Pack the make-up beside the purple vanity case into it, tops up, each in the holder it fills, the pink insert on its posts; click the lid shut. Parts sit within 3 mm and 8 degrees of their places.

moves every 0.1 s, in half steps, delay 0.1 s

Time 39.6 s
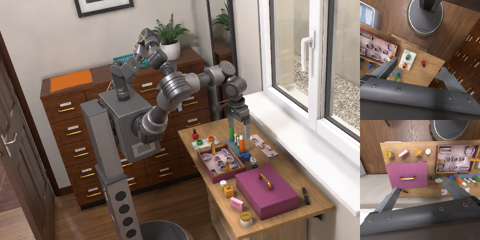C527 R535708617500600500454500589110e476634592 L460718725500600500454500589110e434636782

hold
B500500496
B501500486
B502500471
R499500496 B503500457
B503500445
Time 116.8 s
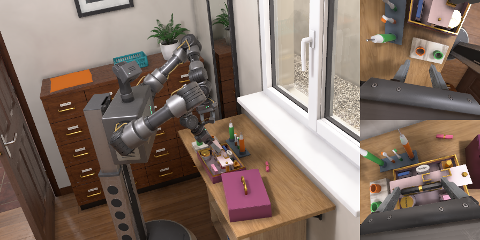C527 R508759678554583515526500404104e488660625 L502753729500600500404500473050e491653782

hold
hold
R500500500
hold
R499504498
R499506498
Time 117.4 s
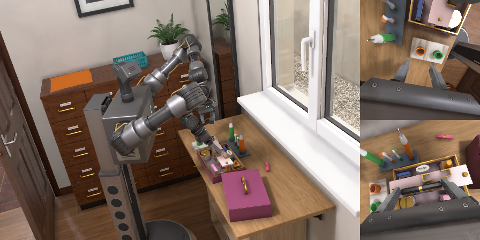C527 R508759677554583515526500404104e488660625 L502753729500600500404500473050e491653782

R499508498
R500510500
R500510500
R500510500
R500508500
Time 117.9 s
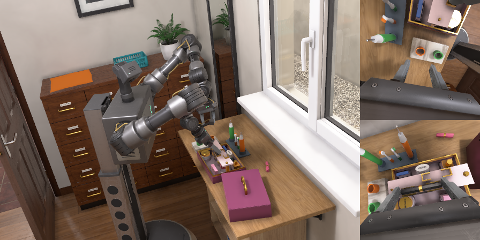C527 R508761677554583515526500404104e489662626 L502753729500600500404500473050e491653782

hold
hold
hold
R499498498500498500510
hold
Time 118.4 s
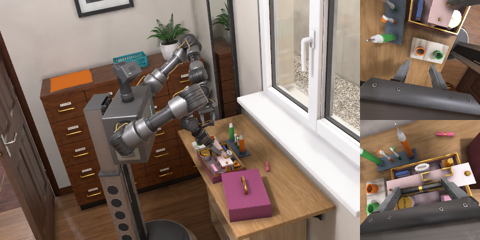C527 R508762677554583515526500404104e490663626 L502753729500600500404500473050e491653782

R500500500500500500500
hold
R500498500
R499482498
R500464496
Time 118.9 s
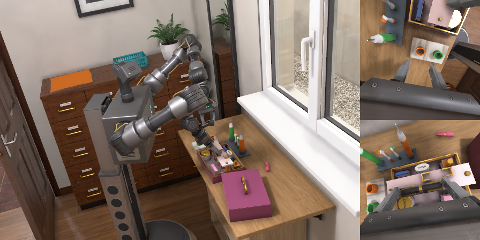C527 R508762677554583515527500404110e490663626 L502753729500600500404500473050e491653782

R509450495e477458479
R521450494500502500489
R557474487499508503500
R591508475498514505500
R617540465498520507500
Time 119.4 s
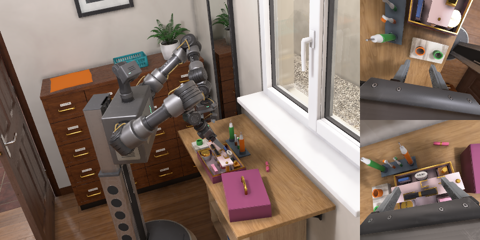C527 R515753675554583513524500403099e486656620 L502753729500600500404500473050e491653782

R623556459498524507500e530564478
R622564455500528506500e530568488
R618566456505530507500e528572494
R609566456510536505500
R601564457516538502500
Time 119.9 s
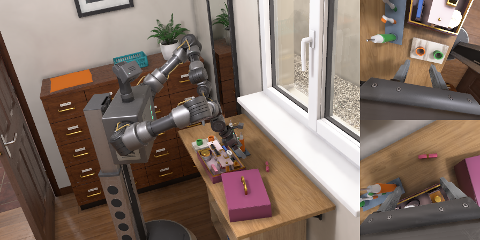C527 R544767665550587503502502400099e493671614 L502753729500600500404500473050e491653782

R590558461518536497500
R578548470514528492500
R562526482498512490500
R547506493484494491500
R534496500478486493500
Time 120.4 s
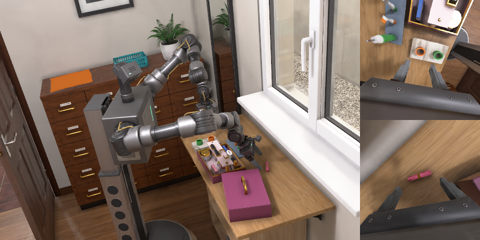C527 R563778657552585498482509402099e497687613 L502753729500600500404500473050e491653782

R526500501483488496500
R517506500
R512512498
R504510499500500500500
hold
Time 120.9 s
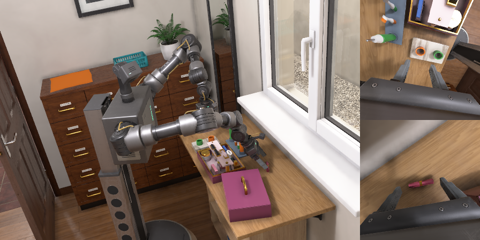C527 R568779657554584494488500401099e498688620 L502753729500600500404500473050e491653782

R498500501
hold
hold
hold
hold
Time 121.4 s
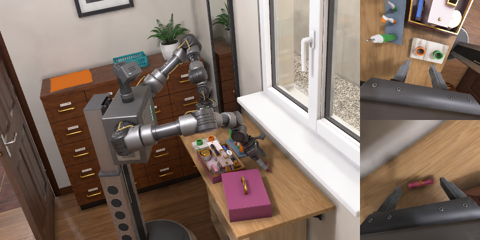C527 R568779657554584494488500401099e498689620 L502753729500600500404500473050e491653782

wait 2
R507512497
R515524494e506532498
R518528495e506538500
R516522496500500500483
R510514498
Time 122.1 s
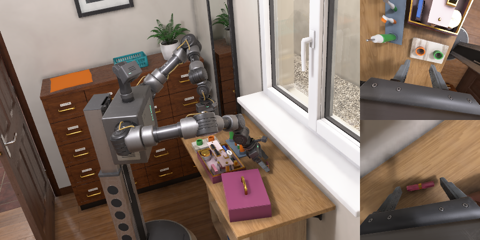C527 R570783656554584493488500401099e499693620 L502753729500600500404500473050e491653782

R503508501
hold
R498500501500500500460
R499500498500500500460
R499500498500500500490
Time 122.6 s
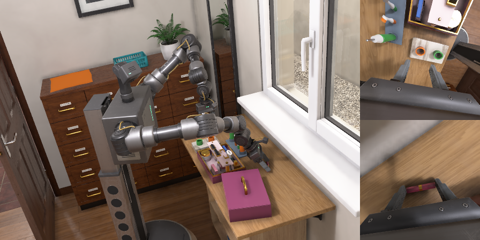C527 R571784656554584493488500401074e499695620 L502753729500600500404500473050e491653782

R500500500500500500490
R498498501500500500490
R492488501
R481476501504504500500
R463470504515512501500
R443468509527518503500
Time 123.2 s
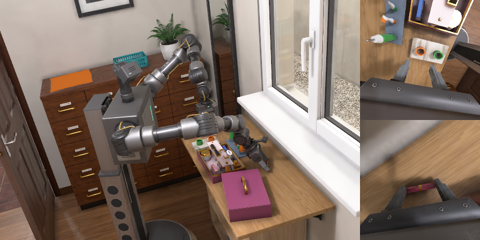C527 R570783656554584494488500401074e499693619 L502753729500600500404500473050e491653782

R429458510526510505500
R420446514514494509500
R409436520498472507500e480432465
R399428526485458506500
R387422529481452501500
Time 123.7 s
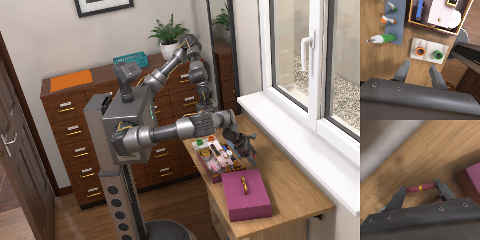C527 R553772659551586505487513402074e495684606 L502753729500600500404500473050e491653782

R378420528483454496500
R379428525488460492500
R386444521492468490500e472432506
R413480514495478493500e484460513
R444512511499486496500
